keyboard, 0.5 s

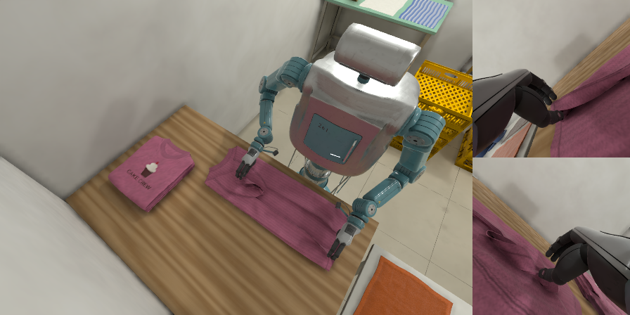R 29 1015 580, -37 80 -47, -49 -60 -63, 28, tips 15 26 124, 21 69 125, 4 68 125. L 379 1022 233, -36 80 -48, 49 60 63, 26, tips 15 -26 124, 20 -68 125, 4 -66 125. Base. Camera 1864, 0 83 56, 100 0 0

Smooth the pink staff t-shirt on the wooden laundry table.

R> d2 r5 w2 i1 q1 z3 L> d1 r6 w2 e1 l1 z4 thumb 0 -1 0 index -1 1 0
